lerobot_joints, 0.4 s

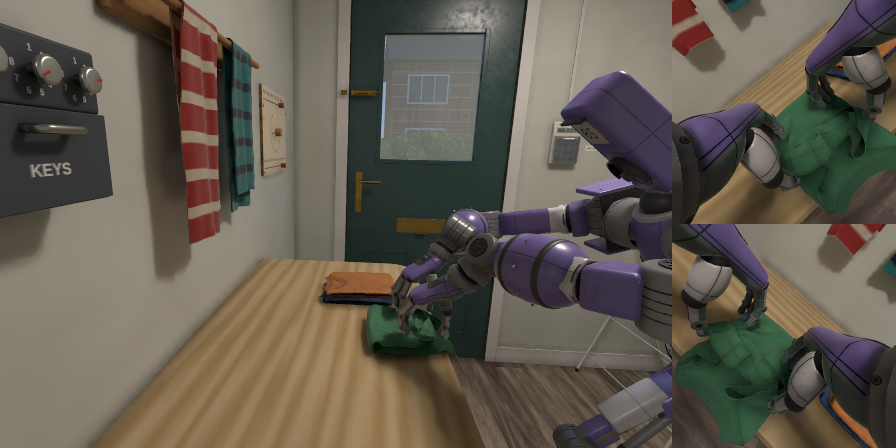R joints 106 37 -75 102 49 -70 52, 598 -64 51, 3 6 -100, 97 25 4, 57, tips 15 11 124, 21 83 125, 4 83 125, -13 84 121. L joints 121 37 -94 102 55 -61 62, 600 56 57, 3 -6 -100, -97 24 -4, 56, tips 15 -11 124, 21 -83 125, 4 -83 125, -13 -83 122. Torso joints 336. Base. Camera 760 788 449, 5 -98 -21, -100 -6 2
{"right_j1.pos": 105.6, "right_j2.pos": 36.8, "right_j3.pos": -74.6, "right_j4.pos": 102.3, "right_j5.pos": 49.2, "right_j6.pos": -70.0, "right_j7.pos": 52.5, "right_grip.pos": 59, "right_thumb_x.pos": 15.3, "right_thumb_y.pos": 10.9, "right_thumb_z.pos": 124.5, "right_index_x.pos": 21.2, "right_index_y.pos": 82.5, "right_index_z.pos": 125.3, "right_middle_x.pos": 4.0, "right_middle_y.pos": 82.7, "right_middle_z.pos": 125.2, "right_ring_x.pos": -13.0, "right_ring_y.pos": 83.6, "right_ring_z.pos": 121.4, "left_j1.pos": 121.0, "left_j2.pos": 36.6, "left_j3.pos": -93.8, "left_j4.pos": 101.8, "left_j5.pos": 54.7, "left_j6.pos": -61.1, "left_j7.pos": 62.3, "left_grip.pos": 59, "left_thumb_x.pos": 15.0, "left_thumb_y.pos": -11.4, "left_thumb_z.pos": 124.2, "left_index_x.pos": 20.9, "left_index_y.pos": -82.7, "left_index_z.pos": 125.4, "left_middle_x.pos": 3.6, "left_middle_y.pos": -82.9, "left_middle_z.pos": 125.3, "left_ring_x.pos": -12.9, "left_ring_y.pos": -83.4, "left_ring_z.pos": 121.7, "t1.pos": 335.9, "forward.pos": 0.0, "left.pos": 0.0, "turn_left.pos": 0.0}

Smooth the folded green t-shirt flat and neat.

{"right_j1.pos": 108.3, "right_j2.pos": 33.5, "right_j3.pos": -74.4, "right_j4.pos": 94.2, "right_j5.pos": 59.5, "right_j6.pos": -69.5, "right_j7.pos": 38.6, "right_grip.pos": 61, "right_thumb_x.pos": 15.5, "right_thumb_y.pos": 10.2, "right_thumb_z.pos": 124.4, "right_index_x.pos": 21.2, "right_index_y.pos": 83.0, "right_index_z.pos": 125.3, "right_middle_x.pos": 4.0, "right_middle_y.pos": 83.2, "right_middle_z.pos": 125.2, "right_ring_x.pos": -13.0, "right_ring_y.pos": 84.2, "right_ring_z.pos": 121.4, "left_j1.pos": 122.6, "left_j2.pos": 33.8, "left_j3.pos": -93.2, "left_j4.pos": 94.3, "left_j5.pos": 66.8, "left_j6.pos": -59.5, "left_j7.pos": 46.3, "left_grip.pos": 60, "left_thumb_x.pos": 15.2, "left_thumb_y.pos": -10.8, "left_thumb_z.pos": 124.2, "left_index_x.pos": 20.9, "left_index_y.pos": -83.2, "left_index_z.pos": 125.4, "left_middle_x.pos": 3.7, "left_middle_y.pos": -83.4, "left_middle_z.pos": 125.3, "left_ring_x.pos": -12.9, "left_ring_y.pos": -84.0, "left_ring_z.pos": 121.7, "t1.pos": 335.9, "forward.pos": -0.1, "left.pos": 0.0, "turn_left.pos": 0.0}
